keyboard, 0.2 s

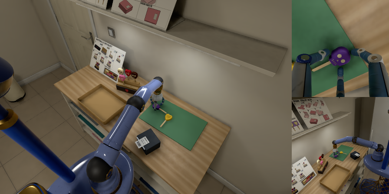R 77 996 826, 0 100 1, 22 -1 98, 64, tips 0 -40 147, 35 20 147, -34 20 147. Base. Camera 1026, 0 74 68, 100 1 0

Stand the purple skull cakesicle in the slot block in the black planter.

> f4 x1
